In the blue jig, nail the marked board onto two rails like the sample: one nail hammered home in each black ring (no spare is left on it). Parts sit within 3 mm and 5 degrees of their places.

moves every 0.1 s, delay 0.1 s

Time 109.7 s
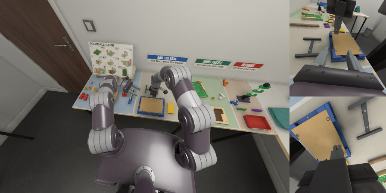C558 R513682363501600500539499592002e528576316 L485680371586535464461500408058e443617339

R454503511500500502500
R462511508
R473517505500500501500
R486513502
hold
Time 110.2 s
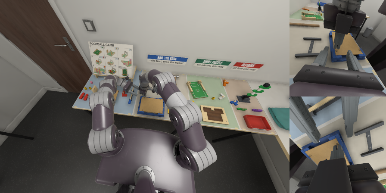C558 R496687367500600499539500592002e519586319 L485680371587535464461500408058e443617339

hold
R501500498
hold
hold
R500502499 L510501495
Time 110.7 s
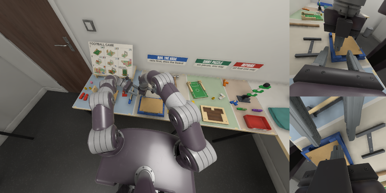C558 R496688367500600500539500592002e518587319 L485680371587535464461500408058e443617339

R500505499 L519504491500500499500
R500504499 L524506490
L523505490
R500500499 L521504491
L517504492
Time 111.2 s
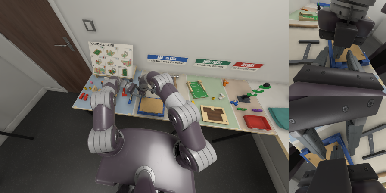C558 R496690367500600500539500592002e518588319 L496683367587534464461500408058e449616338

L510502495
L504500498
hold
L501499499500500500460
L501499499500500500460
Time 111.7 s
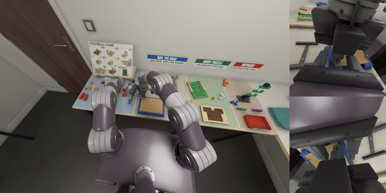C558 R496690367500600500539500592002e518588319 L498684366587534464461500408047e450616338

L500499499500500500460
R501499498 L500499499500500500465
hold
hold
hold
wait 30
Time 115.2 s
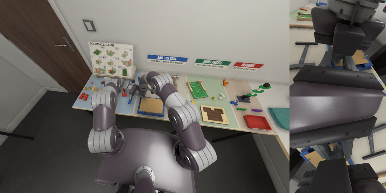C558 R496690367500600500539500592001e518588319 L498684366587534463461500408035e450616338

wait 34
R501500499 L501500499
R501502500 L501501499
R501503500 L501503499
R501504500 L501504499
hold
R501502499
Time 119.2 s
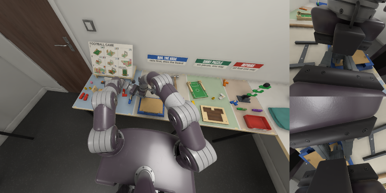C558 R496691368500600500539500592001e518590320 L498685366587533463461500408035e450618338

hold
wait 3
R501503499 L501503499
R501504499 L501504499
R501505499
hold
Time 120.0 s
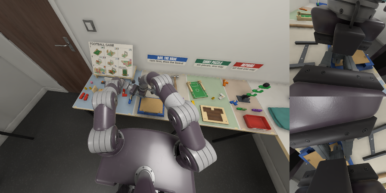C558 R496691369501600500539500592001e518590321 L498685367587533463461500408035e450618339

hold
hold
L501504498
hold
hold
R501506499 L501506498
R501507499 L501507498
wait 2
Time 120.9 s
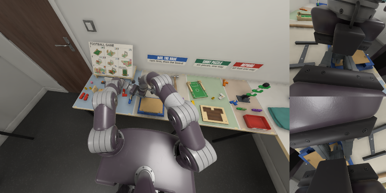C558 R496691369501600500539500592001e517590321 L498685367587533464461501408035e450619339

hold
hold
R501508499 L501508498
R501509499
L501509498
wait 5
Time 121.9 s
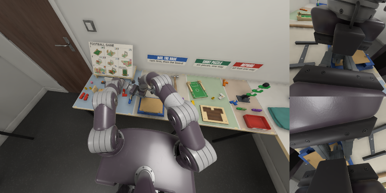C558 R496691369501600500539499592001e517591321 L498686367587533464461501408035e450619340

R501509499
L502509498
hold
hold
hold
hold
hold
R501510499
L502510498
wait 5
R501505499 L501505499
R500502499 L501502499
R500501499 L501501499
hold
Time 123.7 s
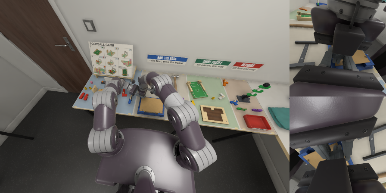C558 R496691368501600499539500592001e517590320 L498685366587533463461500408035e450618339

hold
hold
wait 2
L501501499500500500523
hold
hold
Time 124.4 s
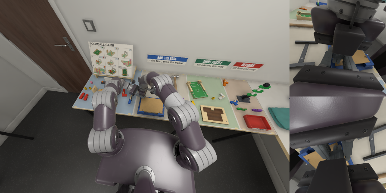C558 R496691368501600500539500592002e518590320 L498686366587534463461500408058e450618338

hold
R500502499501500500513
L500500499
hold
hold
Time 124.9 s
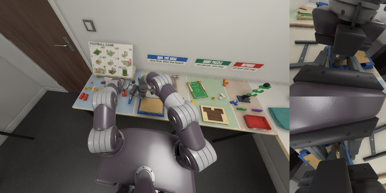C558 R495692368501600500539500592015e517590319 L498686366587533463461500408058e450618338

hold
hold
R501491500 L487493504
R501482500 L474487510
R503471499 L468484512
R507465498 L470485510
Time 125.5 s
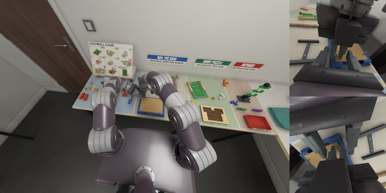C558 R496687368500600500539499592015e518585318 L491683369587533464461500408058e445618339

R519465497 L481490506
R531469495
R537472494 L501499499
R539471494
R539472493
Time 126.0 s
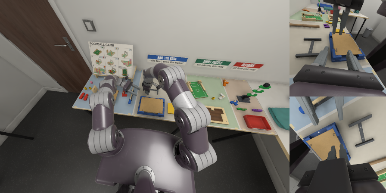C558 R508670366500600501539499592015e528569313 L484679371587533463461500408058e442618339

R536474494
R523483496
R509494498
R502499499
hold
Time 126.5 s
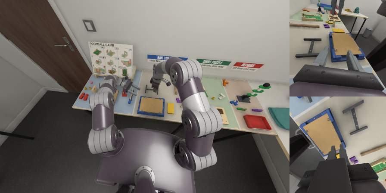C558 R520662364500600501539500592015e534563310 L484679372587533463461500408058e442618339

hold
hold
hold
L493486500
L485472501
L481465501
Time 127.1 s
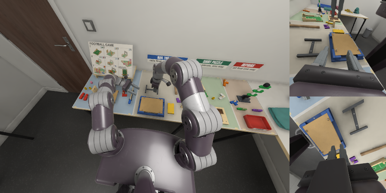C558 R520662364500600500539500592015e534563310 L481674372587534464461500408058e441614339

L481465500
L481466501
L483469501
L489479500
hold
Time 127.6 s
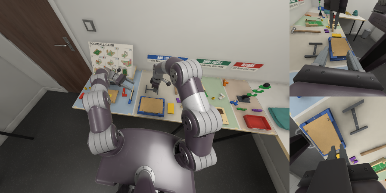C558 R520662364500600500539500592015e534563310 L472659373587534464461500408058e436604337

hold
hold
R511499498500505500500 L504494498495497505500
R520499498500510501500 L507488497489495510500
R525499497500512501500 L509485495486494512500
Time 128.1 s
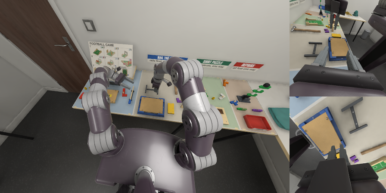C558 R524662364500600500545500589015e536563310 L473656373586537464465490407058e437599336

R525499497500512500500 L509486495486493512500
R524499497500512500500 L507487496486493511500
R523499497500512500500 L507486496486492511500
R524499497500513500500 L508486496487492511500
R524499497500513499500 L508486496487492511500
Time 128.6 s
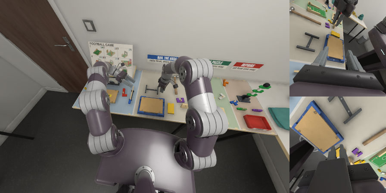C558 R536662363499600500564500577015e543561309 L477650371582545465483461409058e441587334

R524500496501512499500 L508486496487491511500
R524500496501512500500 L508486496487491511500
R524500496500512500500 L508486495488491511500
R524500496500512500500 L508487495488490511500
R524500496500512500500 L508487495488490510500
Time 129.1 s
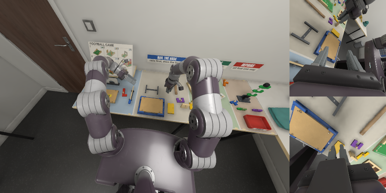C558 R549662362500600501580500561015e549560308 L481643369577554467508440420058e445577330

R523500495500512500504 L507487495488489510500
R523500495500512500500 L508486495488489510500
R523500496500512500500 L508487495489489510500
R524501496500512499500 L507487495489488510500
R524501495500512499524 L507487495489488509497
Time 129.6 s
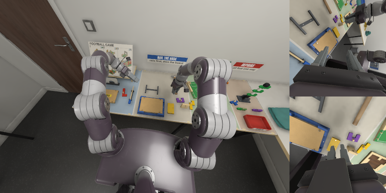C558 R561663360500600501591500541019e555560308 L485637367573562470536429439058e448567324

R523501494500512500500 L507487494489488509500
R523501494500513500504 L507487494489487509497
R523501494500513500500 L508487494490487509500
R523501494500512500500 L508488494490487509500
R523502495500512500500 L507488494490486509500
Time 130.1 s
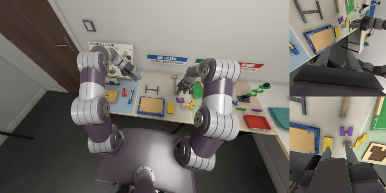C558 R573664357499600501598501520047e561560307 L489630365568568474559428465052e452559318

R523502495500512499500 L507488494490486508500
R523502494500512499500 L507488494490486508500
R523502493500512500500 L507488493491485508500
R523503493500512500500 L507488493491485507500
R523503493500512500500 L507487493491485507500
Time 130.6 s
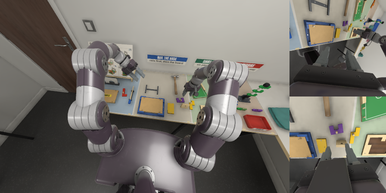C558 R585665354499600500600501497047e568562306 L492625362564574480575434495052e455552311

R522503494500512499500 L506488494491484507500
R522502494500513499500 L507488493492484506500
R522502493500513500500 L506489493492484506500
R522503493500512500500 L506488493492484506500
R522503493500512499500 L507488493492483505500
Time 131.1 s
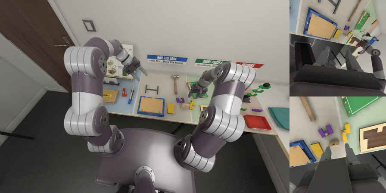C558 R597667352499600500597501475047e575564305 L496619359559580486579446528052e457547303

R522503493500512499500 L506488493492483505500
R522503492500512500500 L506489493493483504500
R520502493500511500500 L505490493493485504500
R512501495501507500500 L503492495496490502500
R504500498
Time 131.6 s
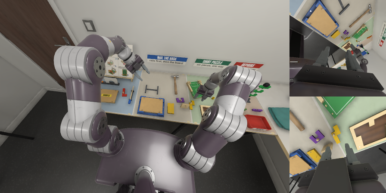C558 R607669349499600500590501456047e580566304 L499614356556583492572457555052e458543296

R499499499500500499500
L499500500
R499499499
hold
hold
hold
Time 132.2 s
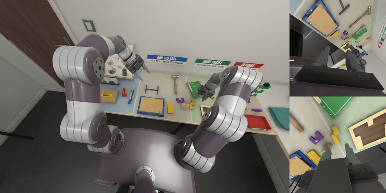C558 R608669348500600500590500456047e580566304 L499614356556583493572457555052e458543296

R498498500 L498499499
L497499499
hold
R499499499
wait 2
B503499503
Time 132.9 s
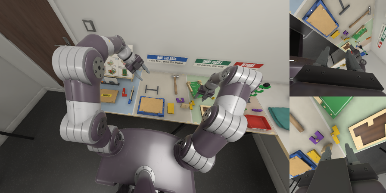C558 R607669349500600500590500456047e580566304 L498614356556583493572457555052e458543296

B512496511
B525492524
B538488536
B549485545
B556484552
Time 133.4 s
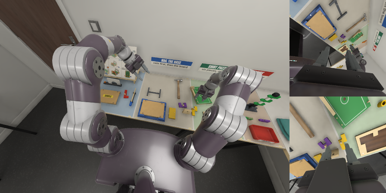C558 R607669349500600501590500456047e580566306 L499614357556583493571456555052e458543298

B560483556
B561483557
B557483554
L498499498500500500500 B551485548
L498498496 B543487541
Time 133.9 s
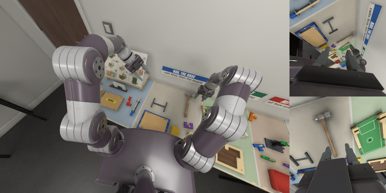C558 R607669348500600500590500456047e579566303 L498614356556583492572457555052e457542295

B532490530
B519494518
hold
hold
hold
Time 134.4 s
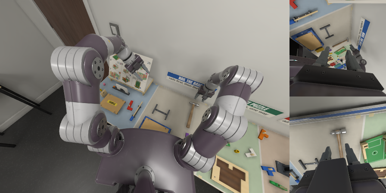C558 R607669348500600500590500456047e580565303 L498614355556583493572457555052e458542295

hold
hold
hold
hold
hold
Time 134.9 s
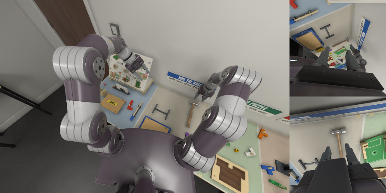C558 R607669348500600500590500456047e580566304 L498614356556583492572457555052e458543296

hold
hold
R496521501
R493540502
R494532501
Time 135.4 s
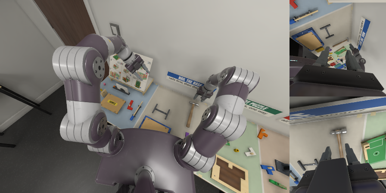C558 R606677349500600500590500456047e581571307 L499614356556583493572457555052e458543296

R497512499500500500500
hold
hold
hold
R500499500
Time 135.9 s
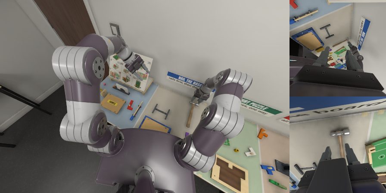C558 R605680349500600500590500456047e581573308 L499614356556583493572457555052e458542296

hold
hold
R503519496500501500494
R505538493500501500492
R505543493500501500500
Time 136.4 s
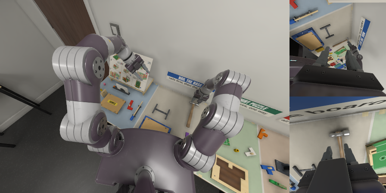C558 R607688348500600500590500456039e584578310 L499614356556583493572457555052e458542296

R503535496
R501527497
R499519498
R499510499
hold
